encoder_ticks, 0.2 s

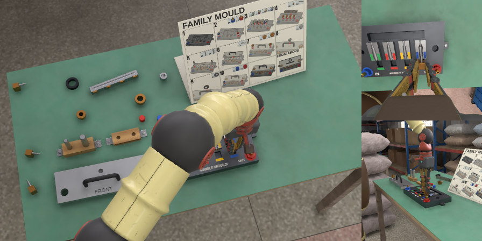R joints 70 32 31 81 0 37 -50, 237 -583 82, -1 1 -100, -34 -94 -1, 17. Torso joints 284. Base. Camera -99 -149 1433, 33 -23 -91, -56 -83 1
2850,2413,2398,2966,2046,2466,1476,17,284,0,0,2048

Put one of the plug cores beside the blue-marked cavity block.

2848,2414,2398,2966,2039,2466,1487,9,284,0,0,2048
